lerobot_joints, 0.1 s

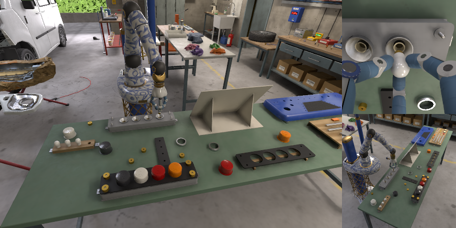R joints -2 21 21 125 -13 36 -28, 402 127 106, 0 -1 -100, 49 87 0, 18, tips 0 -16 146, 16 9 146, -14 8 146. Torso joints 585. Base. Camera 1321 2 700, -81 17 -57, 20 98 1
{"j1.pos": -2.3, "j2.pos": 20.9, "j3.pos": 20.9, "j4.pos": 125.0, "j5.pos": -13.3, "j6.pos": 36.1, "j7.pos": -27.7, "grip.pos": 13, "thumb_x.pos": 0.0, "thumb_y.pos": -16.2, "thumb_z.pos": 145.6, "index_x.pos": 15.8, "index_y.pos": 9.0, "index_z.pos": 145.7, "middle_x.pos": -14.5, "middle_y.pos": 8.5, "middle_z.pos": 145.8, "t1.pos": 584.9, "forward.pos": 0.0, "left.pos": 0.0, "turn_left.pos": 0.0}

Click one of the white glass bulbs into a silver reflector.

{"j1.pos": -2.2, "j2.pos": 20.9, "j3.pos": 20.9, "j4.pos": 125.0, "j5.pos": -13.2, "j6.pos": 36.0, "j7.pos": -27.8, "grip.pos": 2, "thumb_x.pos": 0.0, "thumb_y.pos": 2.8, "thumb_z.pos": 135.5, "index_x.pos": -7.5, "index_y.pos": -6.7, "index_z.pos": 129.7, "middle_x.pos": 11.1, "middle_y.pos": -3.9, "middle_z.pos": 128.8, "t1.pos": 584.8, "forward.pos": 0.0, "left.pos": 0.0, "turn_left.pos": 0.0}
